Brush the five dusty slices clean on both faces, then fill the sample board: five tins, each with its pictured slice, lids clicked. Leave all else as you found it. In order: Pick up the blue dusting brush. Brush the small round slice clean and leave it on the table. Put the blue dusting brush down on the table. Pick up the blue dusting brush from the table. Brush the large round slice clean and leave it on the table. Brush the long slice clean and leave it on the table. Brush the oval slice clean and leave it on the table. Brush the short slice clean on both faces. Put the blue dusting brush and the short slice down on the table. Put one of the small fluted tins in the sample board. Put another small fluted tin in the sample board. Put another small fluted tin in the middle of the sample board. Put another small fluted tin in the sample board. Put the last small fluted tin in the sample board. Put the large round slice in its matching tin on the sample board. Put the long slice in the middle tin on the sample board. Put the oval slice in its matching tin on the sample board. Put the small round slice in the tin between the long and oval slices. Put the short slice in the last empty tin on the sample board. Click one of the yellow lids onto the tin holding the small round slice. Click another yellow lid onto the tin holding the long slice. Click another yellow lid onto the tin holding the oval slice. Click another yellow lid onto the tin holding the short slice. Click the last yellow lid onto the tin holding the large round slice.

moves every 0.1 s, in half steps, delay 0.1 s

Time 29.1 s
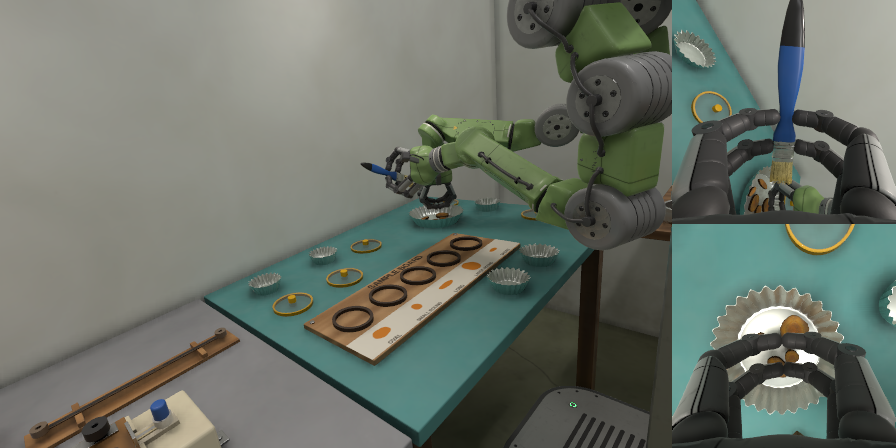C518 R570594548503597525599500489000t518492631i518505632m482506632r482493632e635537494 L530555502433528569515414549011t518515630i518488630m482482630r482518630e599558389

R476516506476514504500t500502498i500495497m500495497r500505497
R484544504484508504500
R494548500492504502500m500495497
R500534498
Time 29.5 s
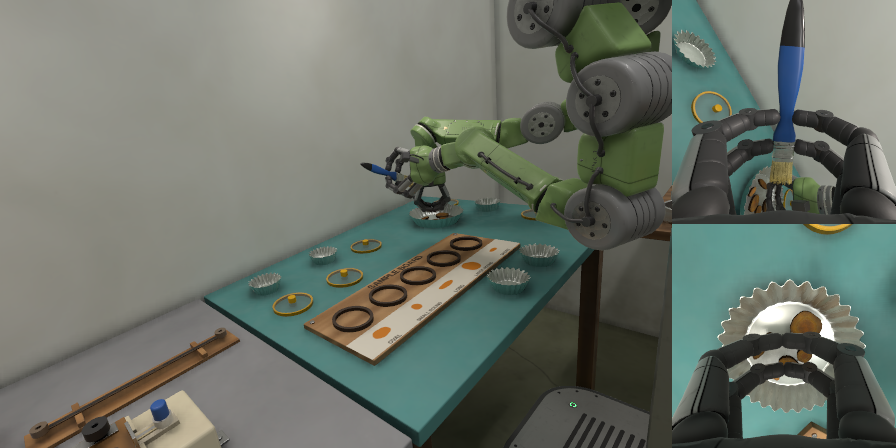C518 R566599549503599511598500481000t518492631i518505631m482506631r482493631e629535500 L530555502433528569515414549011t518515630i518488630m482482630r482518630e599558389

R502516498
Rr500504498
R504502488t500502499i500497498m500496498r500504498
R506502474
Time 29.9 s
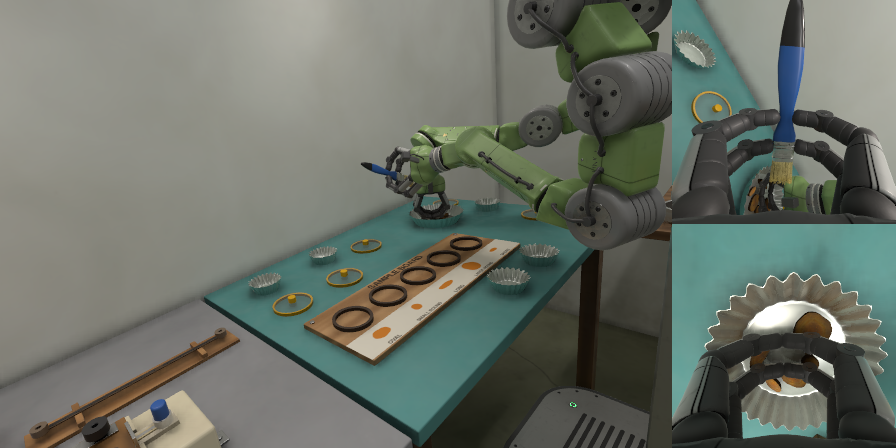C518 R566603549502599510598500480000t518492631i518505631m482505631r482493631e628537500 L530555502433528569515414549011t518515630i518488630m482482630r482518630e599558389

R506502472t500501499m500497498
Rr500503498
hold
Ri500497498m500497498
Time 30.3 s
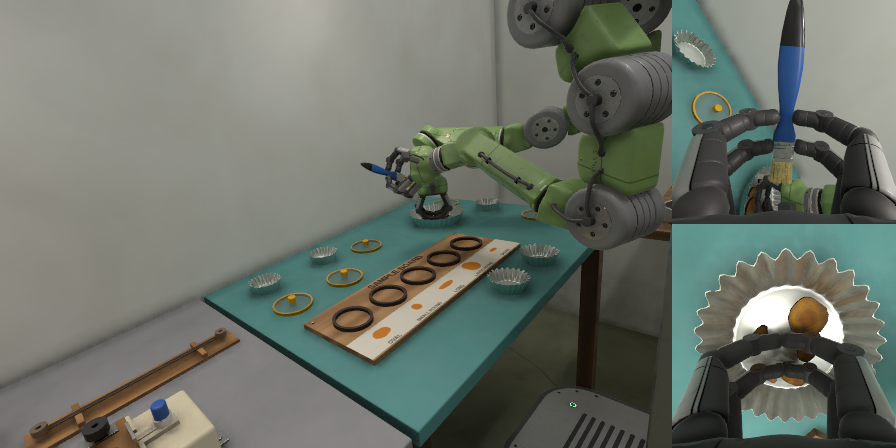C518 R566603545502599510598500481000t518492631i518505631m482505631r482493631e630538498 L530555502433528569515414549011t518515630i518488630m482482630r482518630e599558389

hold
Rm500498499
Rm500498499r500502499
hold
hold
hold
hold
hold
Ri500498498
Rm500499499r500501499
Rt500501499
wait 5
R502494500
R502472500
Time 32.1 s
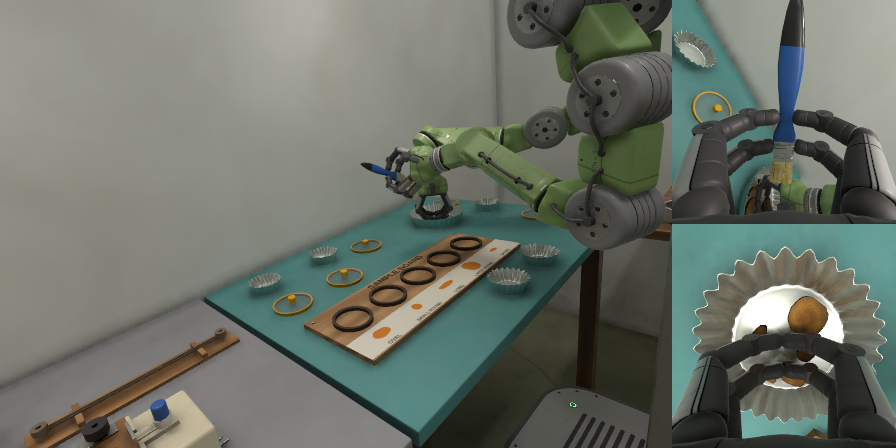C518 R566604545502599510598500481000t518492630i518505630m482506629r482493630e630538498 L530555502433528569515414549011t518515630i518488630m482482630r482518630e599558389

R502450500500496502500
R508454500500476502500
R518474502500456500500
R524490504500442498500
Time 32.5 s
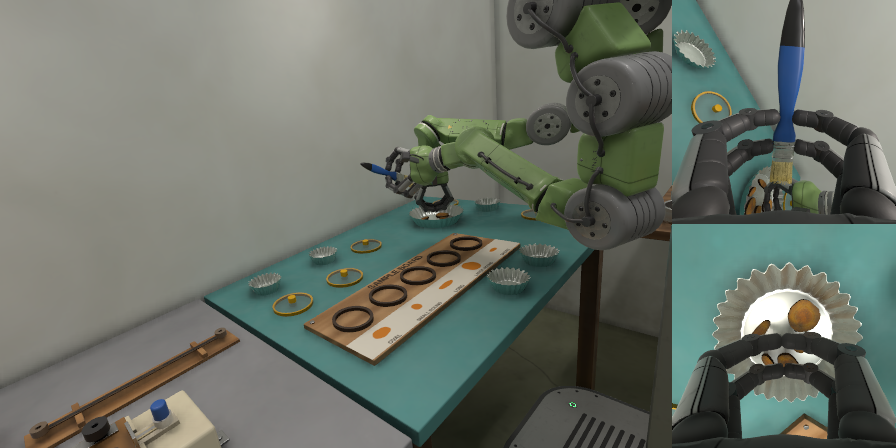C518 R567596545500599510600501492000t518492630i518505630m482506630r482493630e632536497 L530555502433528569515414549011t518515630i518488630m482482630r482518630e599558389

R526496506500438500500m500498499
R526500504500436500500
R522506504500440500500r500502499
R516524502500458500500
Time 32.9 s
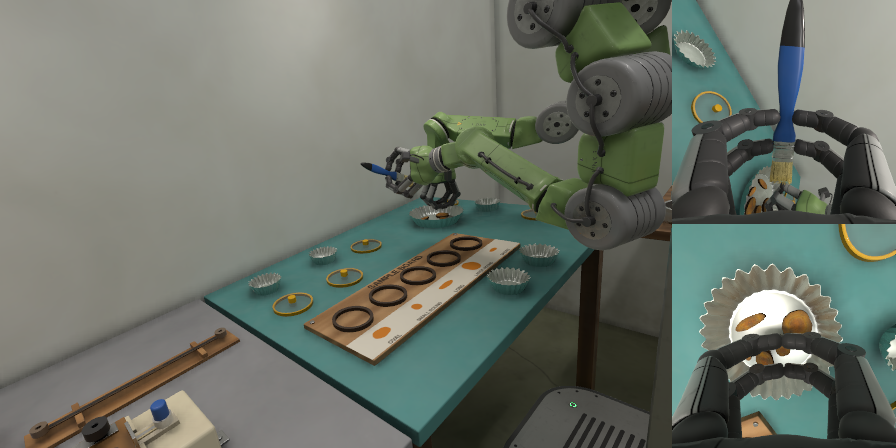C518 R572595546496599510593500536000t518492630i518505630m482506630r482493630e637536496 L530555502434528569515414549011t518515630i518488630m482482630r482518630e599558389

R510542502500480500500
R504540498
R500526498
R500510498
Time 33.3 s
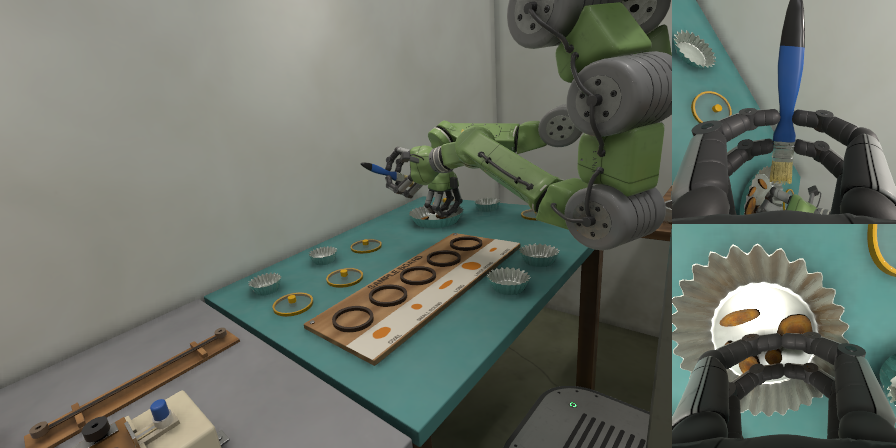C518 R574603547495599509588500548000t518492630i518505630m482506630r482493630e639538495 L530555502433528569515414549011t518515630i518488630m482482630r482518630e599558389

R500502500
R490498504
R482500508
R484498506
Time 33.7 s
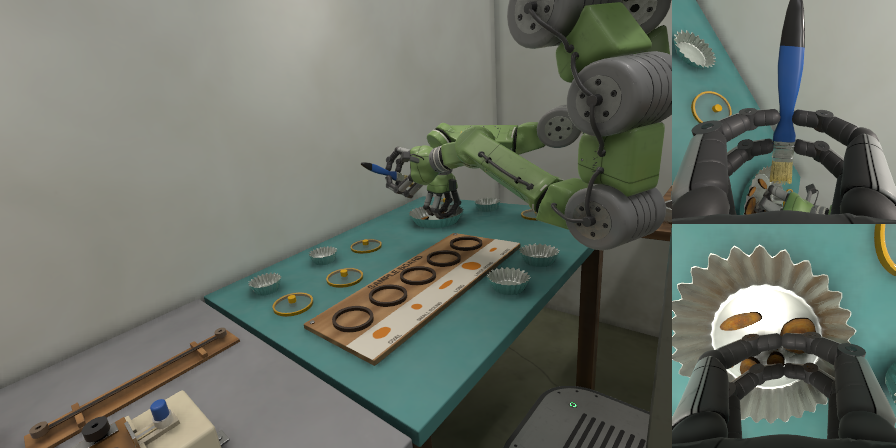C518 R572604547495599509588500548000t518492630i518505630m482506630r482493630e638538496 L530555502433528569515414549011t518515630i518488630m482482630r482518630e599558389

hold
hold
hold
R502494498
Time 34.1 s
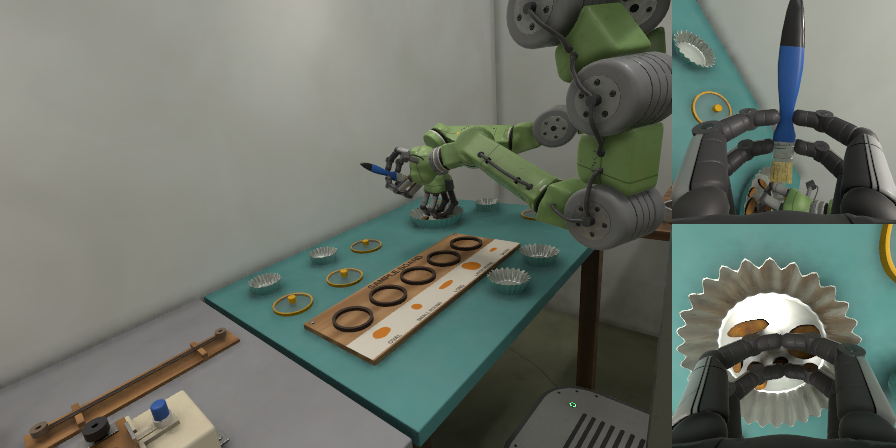C518 R570603548495599509588500548000t518492630i518505630m482506630r482493629e636538497 L530555502433528569515414549011t518515630i518488630m482482630r482518630e599558389

R502468498t500499500i500500499m500500499r500499500
R502442500500502500500t500492501i500509500m500509501r500492501
R500440500504510500500t500486502i500517501m500517501r500484501e500474498 Le500502500
R498460500506520500500t500486500i500518501m500518501r500484501
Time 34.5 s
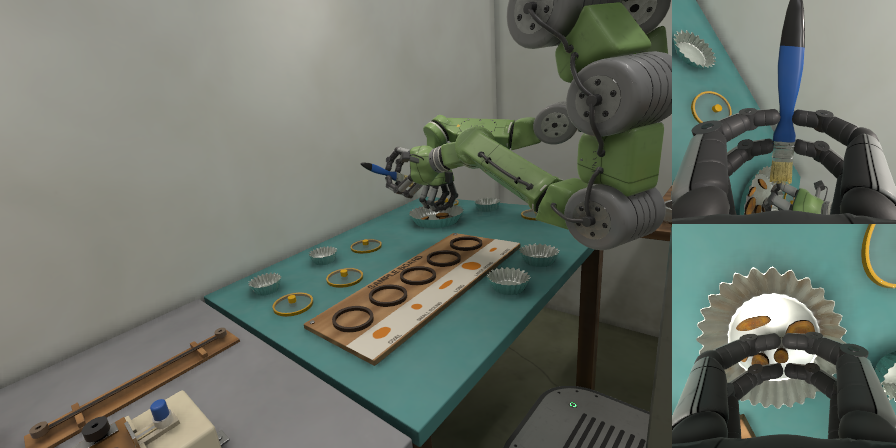C518 R571596548494599509588501547005t518487631i518509630m482510630r482489630e637536497 L530555502433528569515414549011t518515630i518488630m482482630r482518630e599558389

R498484500508528502500t500492499i500512500m500512500
R496498502510532504500t500497499m500505500r500495500
R496506502512536502500m500501500r500499500
R496506502512536502500 Lt500497499m500508496r500491496
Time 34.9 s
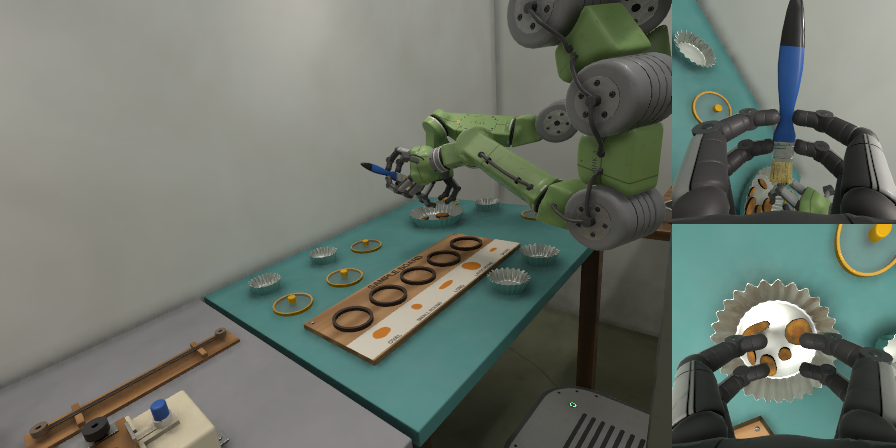C518 R570593548496599517596500528031t518476631i518523630m482524630r482476631e637535495 L530555502433528569515414549011t518515630i518488630m482482630r482518630e599558389

R498506502512534504500
R498504500510530504500m500499500
R498502500508520502500t500501500i500499500r500501500
R498500500504510500500m500499500
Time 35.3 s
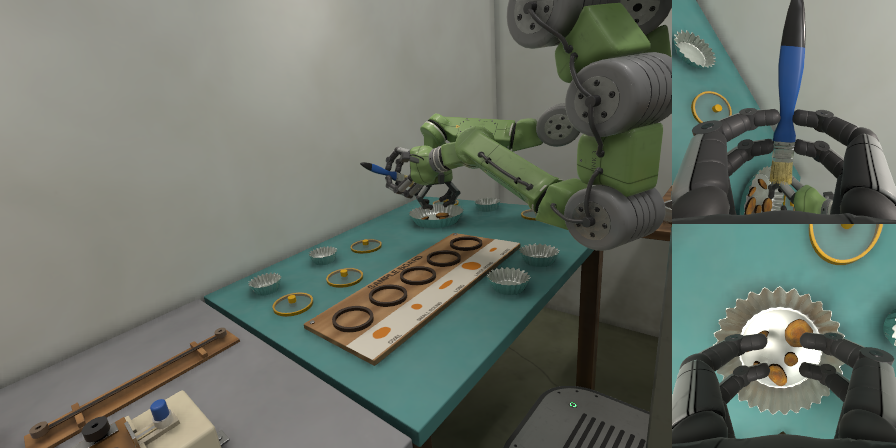C518 R569594549498597525600500505031t518476631i518524630m482524630r482476631e636537494 L530555502433528569515414549011t518515630i518488630m482482630r482519630e599558389

hold
hold
hold
Rt500504500i500495500m500495500r500505500
hold
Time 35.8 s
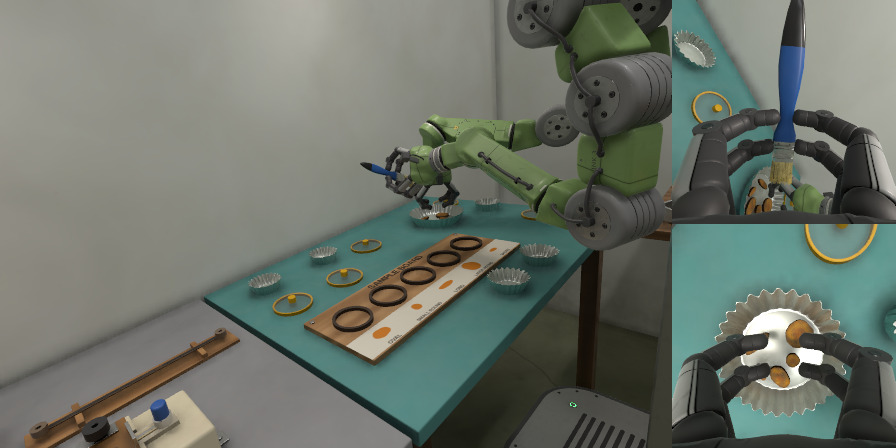C518 R569594549499597526600500502029t518477631i518523630m482523630r482477631e635537494 L530555502433528569515414549011t518515630i518488630m482482630r482519630e599558389

Rt500504500m500495500r500505500
Rt500503500i500495500m500495500r500505500
Ri500495500m500495500r500505500
Rt500503500m500495500r500505500
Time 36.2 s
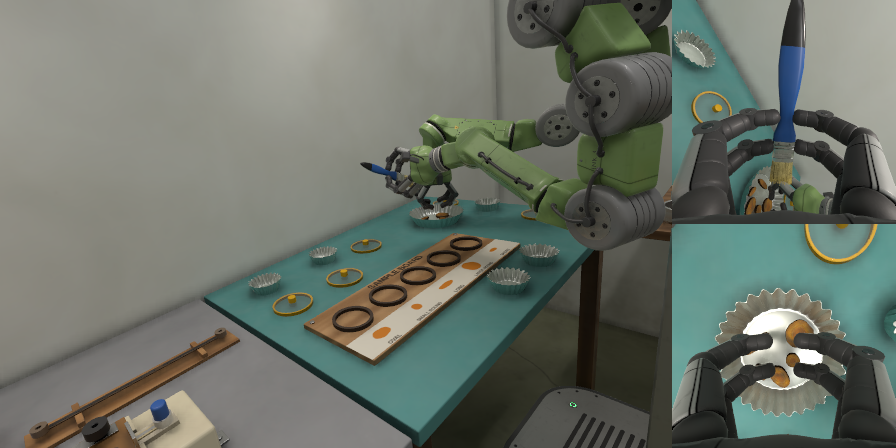C518 R569594549499597526600500502019t518482631i518517630m482517630r482483631e635537494 L530555502433528569515414549011t518515630i518488630m482482630r482519630e599558389

Rt500503500i500495500m500495500r500505500
Rt500504500i500495500m500495500r500505500
Rt500504500i500495500m500495500r500505500
Rt500504500i500495500m500495500r500505500
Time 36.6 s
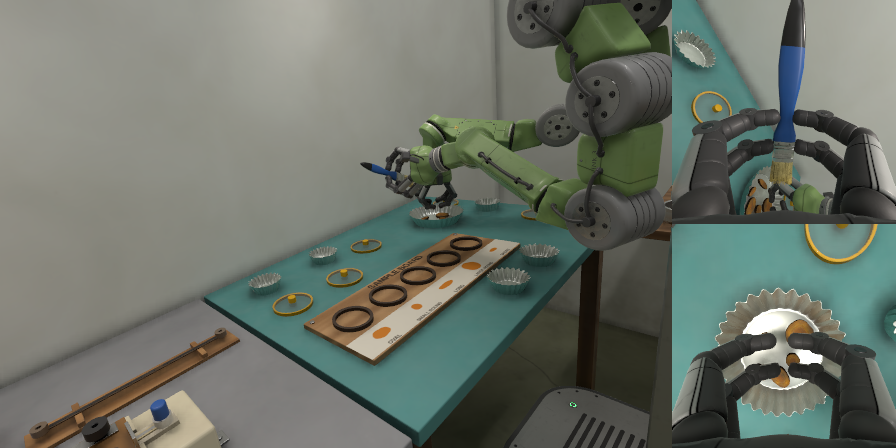C518 R569594549499597526600500502009t518486631i518511630m482511630r482489631e635537494 L530555502433528569515414549011t518515630i518488630m482482630r482519630e599558389

Rt500504500i500495500m500495500r500505500
Rt500504500i500495500m500495500r500505500
Rt500505500
Rt500505499
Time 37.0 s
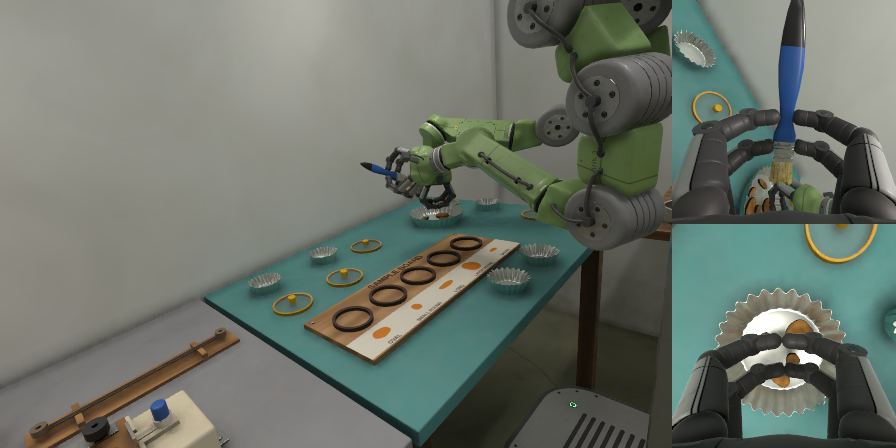C518 R569594549499597526600500502000t518491631i518506631m482507631r482493631e635537494 L530555502433528569515414549011t518515630i518488630m482482630r482519630e599558389

R504498498498492500500t500501499r500502498
R510498498494480498500t500502498i500495498m500495497r500506497
R512498496490470498500
R512498496490468498500
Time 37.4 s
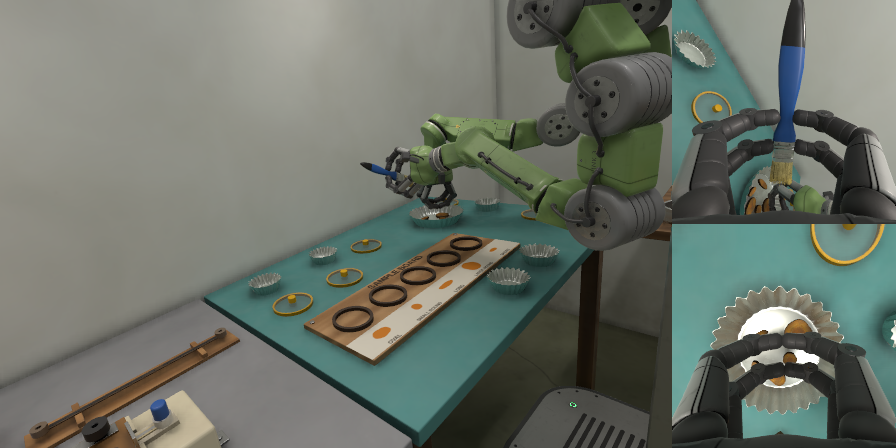C518 R570594549498597523599499512000t518492631i518505631m482506631r482494631e636537494 L530555502433528569515414549011t518515630i518488630m482482630r482519630e599558389

R514500496490468498500
R514500496490468498500
R512498496490466498500i500497498r500504497
R510502496490466496500
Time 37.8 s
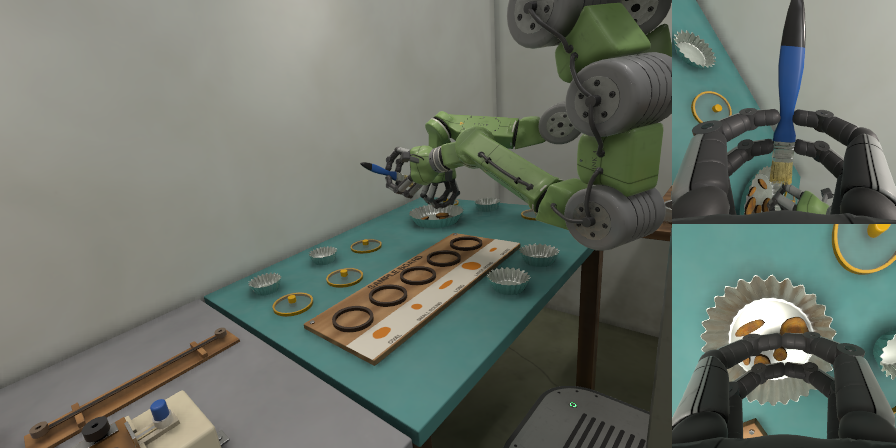C518 R572594548495599515594500535000t518492631i518505631m482506631r482494631e638536494 L530555502433528569515414549011t518515630i518488630m482482630r482519630e599558389

R510516496492474496500
R506538498494486498500t500502499m500496498
R502548498498496500500r500504498
R502538500t500501499m500497498
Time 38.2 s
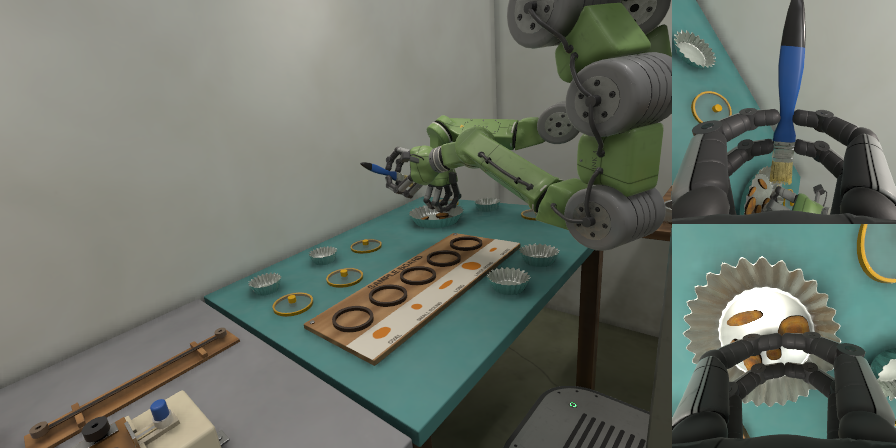C518 R573600547495600509587500549000t518492631i518505631m482506631r482494631e638536496 L530555502433528569515414549011t518515630i518488630m482482630r482519630e599558389

R502520498
Rr500503497
R496502500i500498498r500503498
R486500506m500497498
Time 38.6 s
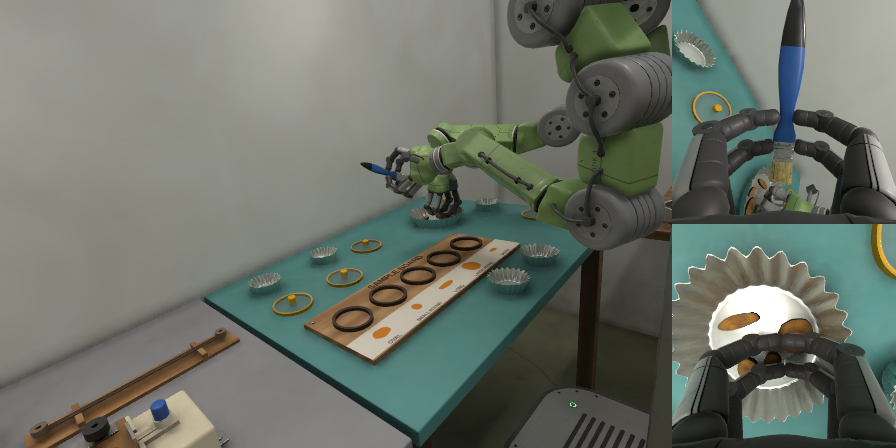C518 R573603547495599509587500549000t518492631i518505630m482506631r482494630e638538496 L530555502433528569515414549011t518515630i518488630m482482630r482519630e599558389

R482500508r500502499
hold
R498500500m500497498
Rt500501499
